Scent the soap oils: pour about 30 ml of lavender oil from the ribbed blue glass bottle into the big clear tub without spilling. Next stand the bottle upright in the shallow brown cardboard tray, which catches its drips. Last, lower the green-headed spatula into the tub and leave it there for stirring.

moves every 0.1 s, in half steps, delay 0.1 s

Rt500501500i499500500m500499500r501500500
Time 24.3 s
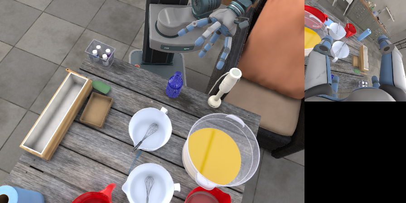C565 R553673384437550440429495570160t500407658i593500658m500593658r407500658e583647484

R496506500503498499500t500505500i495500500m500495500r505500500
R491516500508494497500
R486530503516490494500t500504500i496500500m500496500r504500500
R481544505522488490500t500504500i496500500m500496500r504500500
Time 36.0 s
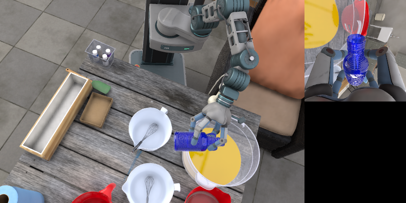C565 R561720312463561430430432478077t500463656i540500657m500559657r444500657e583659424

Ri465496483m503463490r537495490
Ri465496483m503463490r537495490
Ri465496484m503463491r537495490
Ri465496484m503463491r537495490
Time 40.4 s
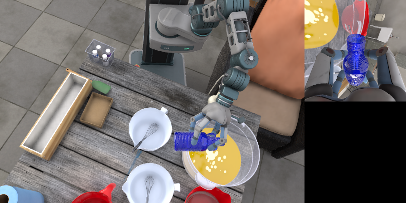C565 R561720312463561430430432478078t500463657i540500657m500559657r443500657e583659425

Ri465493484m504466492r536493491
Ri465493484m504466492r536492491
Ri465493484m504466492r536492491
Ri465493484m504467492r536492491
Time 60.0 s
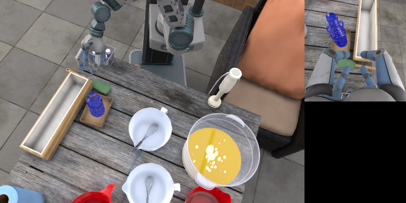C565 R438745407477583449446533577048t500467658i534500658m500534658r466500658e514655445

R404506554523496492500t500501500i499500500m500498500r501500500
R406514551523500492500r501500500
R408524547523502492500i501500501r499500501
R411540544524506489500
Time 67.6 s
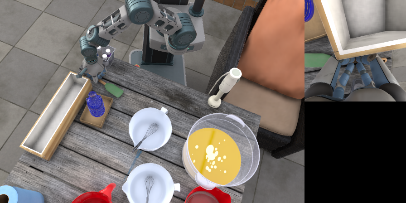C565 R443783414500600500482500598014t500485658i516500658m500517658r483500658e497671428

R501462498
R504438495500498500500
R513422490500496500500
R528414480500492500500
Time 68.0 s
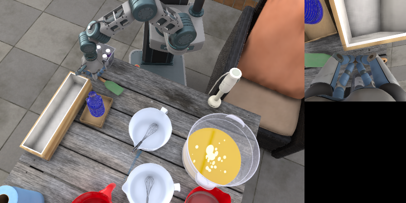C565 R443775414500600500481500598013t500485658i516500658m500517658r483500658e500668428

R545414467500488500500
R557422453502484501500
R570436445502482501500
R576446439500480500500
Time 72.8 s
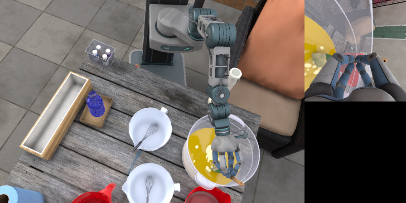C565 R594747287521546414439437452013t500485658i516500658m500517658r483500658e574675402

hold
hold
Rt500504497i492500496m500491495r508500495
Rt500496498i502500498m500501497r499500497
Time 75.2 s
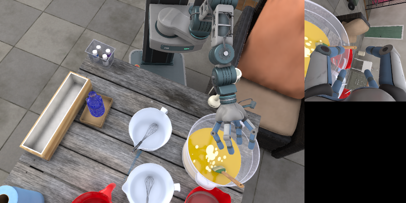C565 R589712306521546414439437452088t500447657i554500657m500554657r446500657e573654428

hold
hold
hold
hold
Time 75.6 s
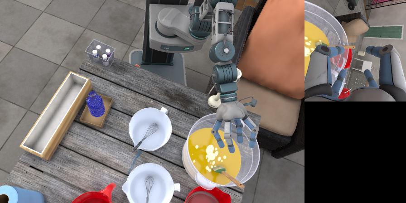C565 R589709306521546414439437452088t500447657i554500657m500554657r446500657e573653430

hold
hold
hold
hold
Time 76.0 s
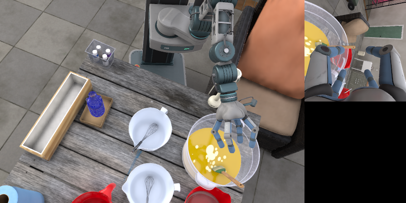C565 R589709306521546414439437452088t500447657i554500657m500554657r446500657e573653430

hold
hold
hold
hold
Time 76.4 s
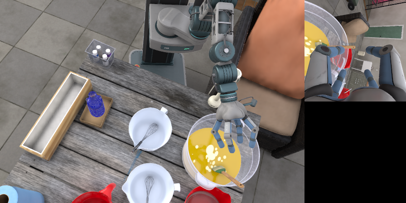C565 R589709306521546414439437452088t500447657i554500657m500554657r446500657e573653430

hold
hold
hold
hold
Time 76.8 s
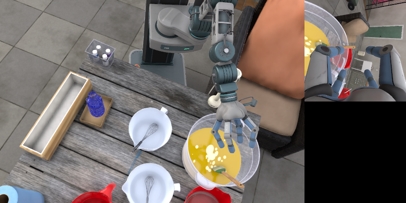C565 R589709306521546414439437452088t500447657i554500657m500554657r446500657e573653430

done
